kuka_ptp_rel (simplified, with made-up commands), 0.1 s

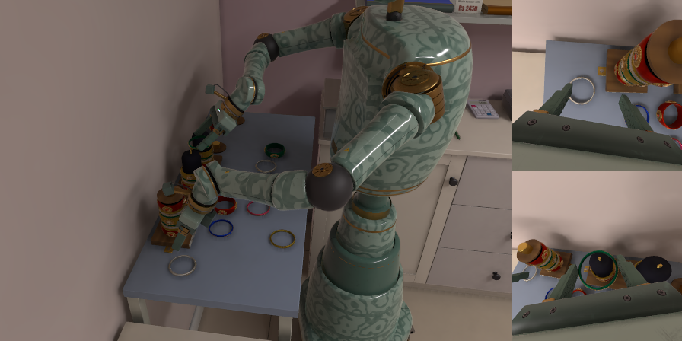R joints 74 24 -89 105 53 -91 -73, 543 -42 189, 72 9 -68, 13 -99 0, 70. L joints 74 44 -91 82 84 -59 -142, 579 255 89, 38 -15 -91, -38 -92 -1, 85. Torso joints 447. Base. Camera 452 1112 896, -5 -81 -58, -100 7 0

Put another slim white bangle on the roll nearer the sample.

R: PTP_REL {A1 0.06, A2 -0.36, A3 0.01, A4 -1.91, A5 -0.43, A6 1.78, A7 -1.42}
R: GRIP(60.5)
L: PTP_REL {A1 -1.40, A2 -0.15, A3 0.35, A4 -2.09, A5 -0.77, A6 2.84, A7 -2.69}
